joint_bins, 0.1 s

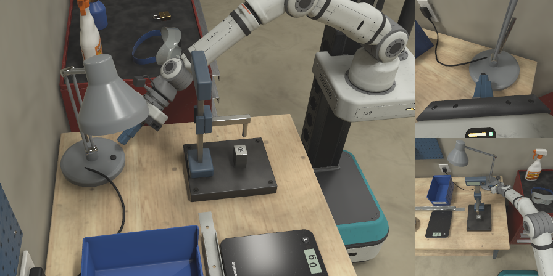R joints 77 54 70 -97 -16 -93, 315 -811 63, 45 -70 -56, -84 -54 0, 0. Torso joints 482. Camera 1222 -734 931, -71 12 -70, 14 99 2

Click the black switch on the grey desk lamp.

127 135 118 115 128 142 0 128
